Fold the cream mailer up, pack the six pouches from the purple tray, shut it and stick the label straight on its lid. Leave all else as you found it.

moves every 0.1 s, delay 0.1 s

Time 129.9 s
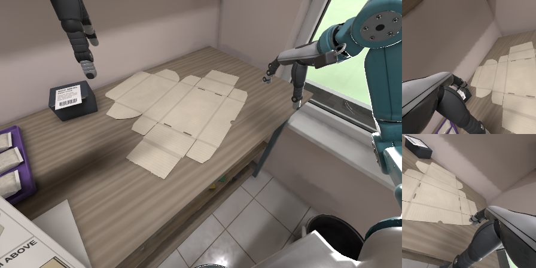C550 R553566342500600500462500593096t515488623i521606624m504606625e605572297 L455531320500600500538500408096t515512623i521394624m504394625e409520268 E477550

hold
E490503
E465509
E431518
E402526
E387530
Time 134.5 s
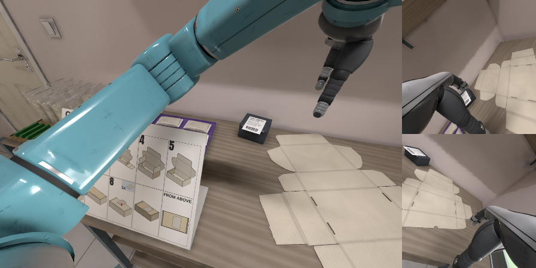C539 R625568248500600501558499582096t515488623i521606624m504606625e616569174 L555533318501600501442501418096t515512623i521394624m504394625e486526326 E535538

R501483500e497479496 L500483500e500486494
R500482500e497477496 L500482500e499484494
R500481501e498476496 L500481500e500484493
R500481501e498476497 L501482501e501485494
R500483501e498477496 L501484501e500486494
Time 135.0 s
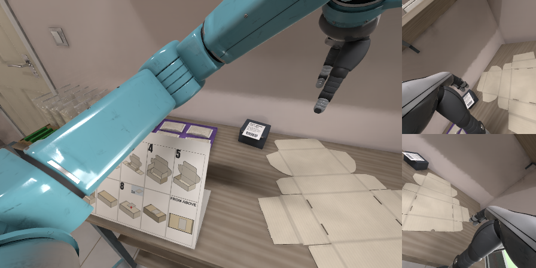C539 R628569252500600501558499581096t515488623i521606624m504606625e618568176 L557533322501600500442501418096t515512623i521394624m504394625e488528326 E535538

R500488501500500500500e497479494 L501488501500500500500e499487495
Re497486494 L501495501
R501499500
hold
L500499501
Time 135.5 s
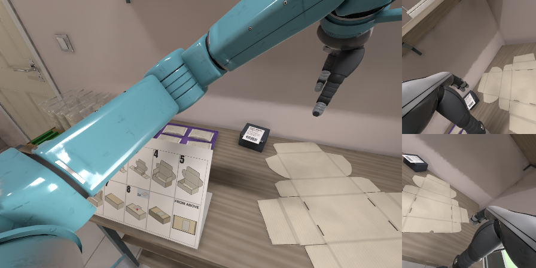C539 R630572254500600500558500581096t515488623i521606624m504606625e618566175 L559537325500600500442500418096t515512623i521394624m504394625e489530326 E535538

hold
R499499500
R491504506500495500500
R481509514502488499500
R475512519503484499500
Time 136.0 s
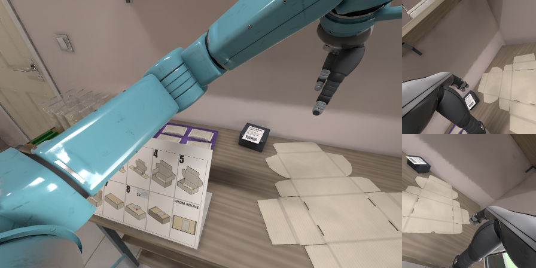C539 R627573256500600501554499584096t515488623i521606624m504606625e618566176 L559536325500600500442501418096t515512623i521394624m504394625e489530326 E535538

R473512520503484499500
R474512520503484500500
R474512519503484500500
R474512519503484499500
R474512519503484499500
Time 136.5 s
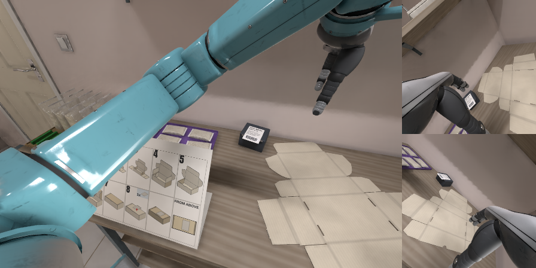C539 R613579267501600506526494596096t515488623i521606624m504606625e616573181 L559536325500600500442501418096t515512623i521394624m504394625e489530326 E535538

R475511519503483500500
R475511520504483500500
R475512520504484500500
R475512519503485499500
R483508512502490499500
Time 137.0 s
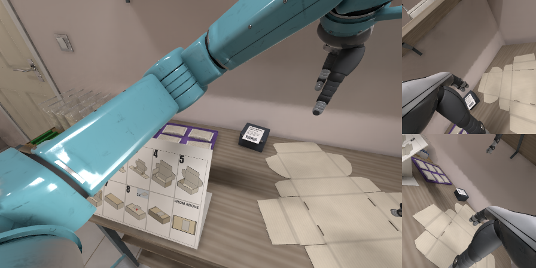C539 R600586278499599512496488599096t515488623i521606624m504606625e614580188 L559536325500600500442501418096t515512623i521394624m504394625e489530326 E535538

R493503505501496500500
hold
hold
hold
B501496503
B504487508
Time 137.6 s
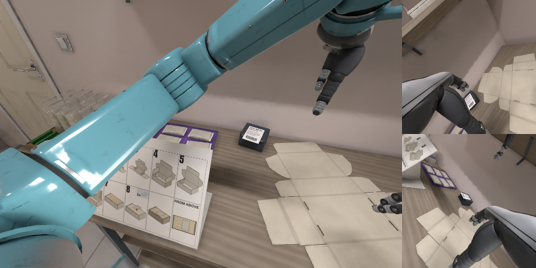C539 R596587280499599513489486598096t515488623i521606624m504606625e613582191 L559536325501600500442501418096t515512623i521394624m504394625e489530326 E535538

B508476514
L503501499500500501500 B512466520
B515458526
L501500500 B517451531
B519445534
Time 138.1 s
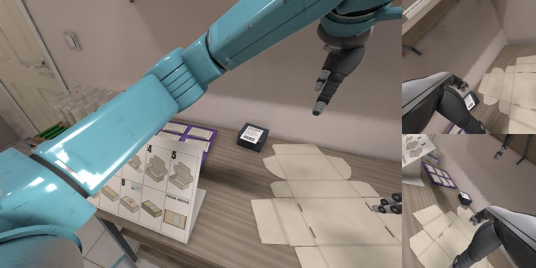C539 R597587280499599513489487599096t515488623i521606624m504606625e613582191 L559536325500600500442500418096t515512623i521394624m504394625e489530326 E535538

B520442537
B521440538
B522439538
B521441537
B520444535
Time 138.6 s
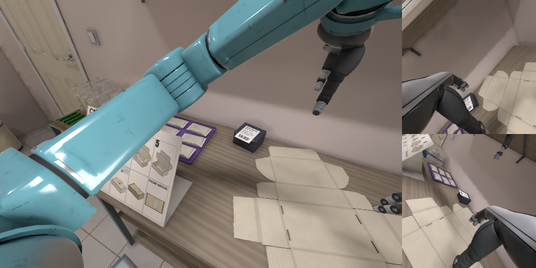C539 R597587280499599513489487599096t515488623i521606624m504606625e617582192 L559536325500600500442500418096t515512623i521394624m504394625e491530325 E535538

B518449532
B515456527
B512465522
B509474517
B506484511
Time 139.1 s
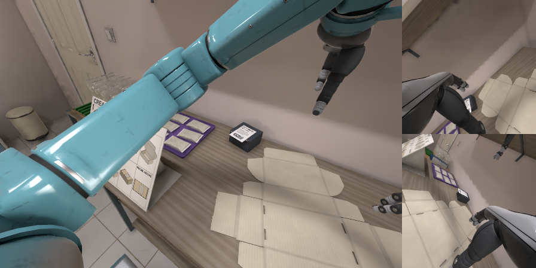C539 R596587280499599513489486599096t515488623i521606624m504606625e613582192 L559536325500600500442500418096t515512623i521394624m504394625e489530326 E535538

B502493504
hold
hold
hold
hold
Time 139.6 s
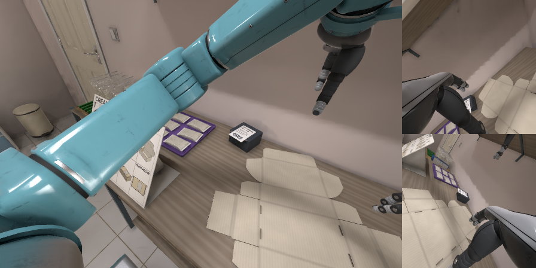C539 R597587280499599514489486599096t515488623i521606624m504606625e613582191 L559536325500600500442500418096t515512623i521394624m504394625e489530326 E535538

E498500
E483503
E454510
E420517
E392523
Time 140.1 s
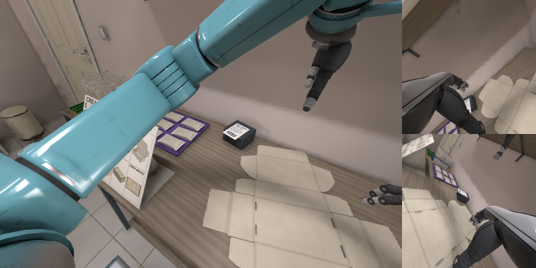C539 R593587287498599513482486598096t515488623i521606624m504606625e615581199 L552536329500600500448500414096t515512623i521394624m504394625e482529325 E531539

E377525
E380525
E398521
E431515
hold
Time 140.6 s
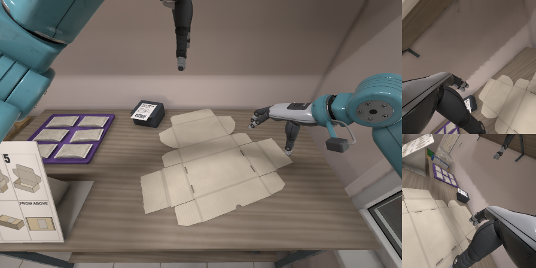C547 R542584331491599510430486570096t515488623i521606624m504606625e611579272 L485533342500600500506500400096t515512623i521394624m504394625e430527299 E496546

hold
hold
hold
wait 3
Rt500499499i500502499
Rt500492497i500509496m500505498
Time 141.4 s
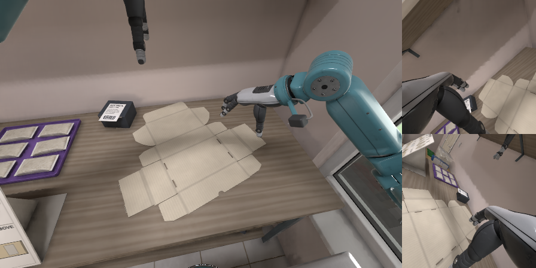C548 R529583336489599509422486561096t515488623i521606624m504606625e605578286 L471533340500600500519500402096t515512623i521394624m504394625e422526290 E489548

Rt498485492i500516491m500514492
Rt499480487i500521486m500516488
Rt500483486i500518485m500515488
Rt500490490m500512490
Rt501495494m500508494
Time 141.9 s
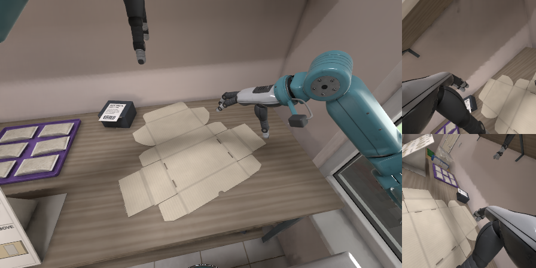C548 R529583336489599509422486561096t514469612i521624613m504622614e605578286 L471533340500600500519500402096t515512623i521394624m504394625e422526290 E489548

Rt501499498
Rt501500500m500500501 Lm500501500
R497504500503496500500t500505506i500494505m500494506 L496512496500504500500t500494501i500506501m500506500e487505497
R493511499507491499500t500511510i500489510m500489509 L490531491500509500500t500489501i500511501m500512500e467513491
R489516498510487498500t500508507i500496503m500498500 L485544487500513500500t500488501i500512501m500512500e454514484
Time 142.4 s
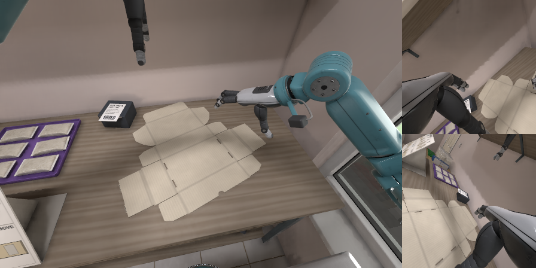C548 R529584336489599509421486560096t515464606i521629607m504629609e605579286 L471533340500600500518500402096t515512623i521395624m504394625e420527290 E489548

R488517499511486498500t500499499i500499500m500498501 L484548485500514500500t500487500i500512500m500512500e455517481
R490516499511486499500t500500499i500497502m500497502 L486547485500514499500t500488500i500511500m500512500
R490517499511486499500i500497503m500496504 L486548486499514499500t500488500i500511500m500512500
R490518499511486498500t500503502i500497503m500496503 L485547486499514500500t500488500i500511500m500512500
R489517499511486498500i500498501 L485547486500514500500t500499500i500500499m500501500
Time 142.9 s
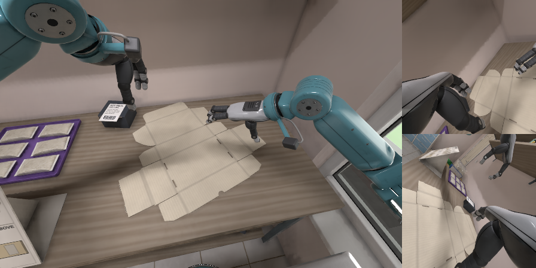C548 R523593336488596526408479533096t515471613i521621615m504620616e605583282 L463560332500600501492501400060t515491624i521416626m504416625e398540281 E489548

R490517499511486499500i500498501 L485547486500514500500t500489499i500506499m500503499
R490518499511487499500t500502501i500499501 L485547486500514500500t500499500i500503500m500503500
R490519499510487499500t500508504i500493503m500496501 L486547486500514499500t500497500i500505500m500505500
R490519499510486498500t501520508i500485506m500492502 L486548487500513499500t500499500i500503500m500504500
R490521499511486498500t500499500i500501500m500501500 L486548487500512500500t501485498i500509499m500504499
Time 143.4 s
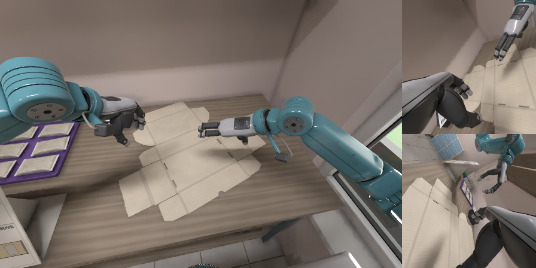C548 R517602336482589541402478504096t515476616i521617617m504618618e605586279 L455585325500600501466501406044t515483624i521424625m504423625e384556266 E489548

R490522499511486499500i500507497 L488548488500512500500t500499500i500501500m500502500
R491523499511486499500 L489549489500511500500t500491499i500506500m500504500
R491524500511486498500 L489550490500510500500t499506501i500497501m500499501
R490525500511486498500 L489549490500510499500
R490525500511486498500 L489549490500510499500m500498500
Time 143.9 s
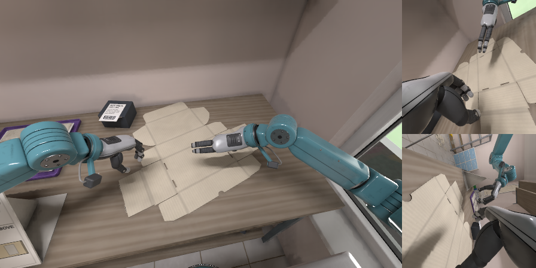C548 R512614336472580553405484475096t515475616i521618616m504619618e603589277 L448611318500600501446501416031t515475624i521430625m504427625e378565252 E489548

R491526499511486499500 L492536493500507500500
R491526500511486499500 L496516497
R493519500508490499500
R497508500 L500500500
hold
